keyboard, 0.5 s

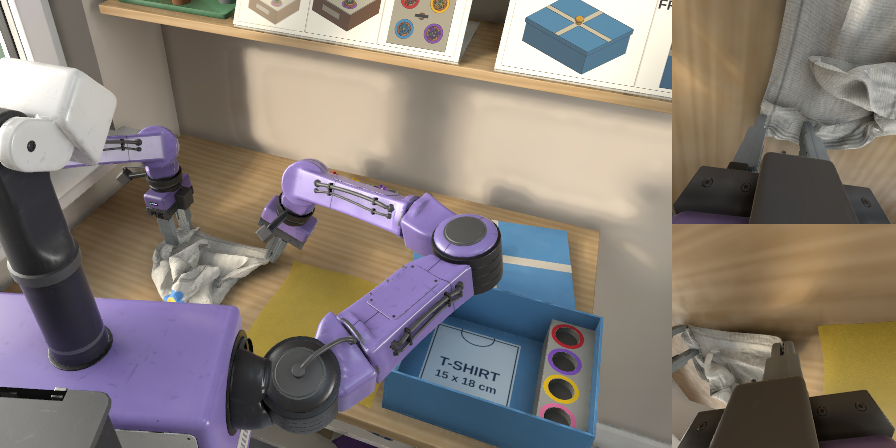R -116 807 879, -35 93 14, 86 37 -34, 3. L -324 825 963, 4 100 -1, -37 0 -93, 43. Base. Camera 841, 1 64 77, 100 -1 0

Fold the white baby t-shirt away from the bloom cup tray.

R> z2 L> a6 w2
